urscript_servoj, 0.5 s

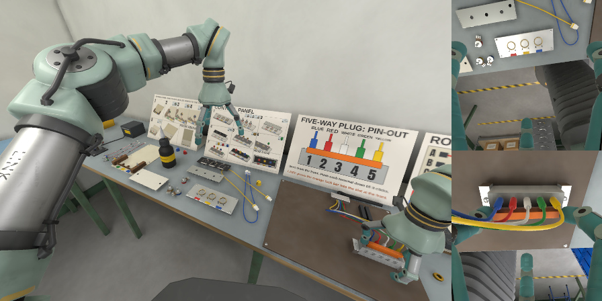R joints 111 78 -111 125 -123 110 -29, 350 -401 61, -4 -4 -100, -77 -63 6, 83, tips 0 -51 147, 44 26 146, -40 23 146. L joints 122 9 -108 54 -101 124 -91, 577 81 295, 0 0 -100, 0 -100 0, 142, tips 0 82 147, 71 -41 147, -71 -41 147. Torso joints 269. Base. Camera 114 6 517, 84 8 -54, 9 -100 0
servoj([1.9314, 1.3607, -1.9387, 2.1800, -2.1430, 1.9146, -0.5018]) # right
rq_move(107) # right
set_thumb([0.000, -0.051, 0.147]) # right
set_index([0.044, 0.026, 0.146]) # right
set_middle([-0.040, 0.023, 0.146]) # right
servoj([2.1284, 0.1621, -1.8767, 0.9420, -1.7623, 2.1577, -1.5799]) # left
rq_move(0) # left
set_thumb([0.000, 0.082, 0.147]) # left
set_index([0.071, -0.041, 0.147]) # left
set_middle([-0.071, -0.041, 0.147]) # left
set_torso([0.269])
set_base([0.000, 0.000, 0.0000])

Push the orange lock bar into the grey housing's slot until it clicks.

servoj([1.9511, 1.3610, -1.9301, 2.1820, -2.1405, 1.9474, -0.5167]) # right
rq_move(137) # right
set_thumb([0.000, -0.046, 0.147]) # right
set_index([0.038, 0.020, 0.147]) # right
set_middle([-0.038, 0.021, 0.146]) # right
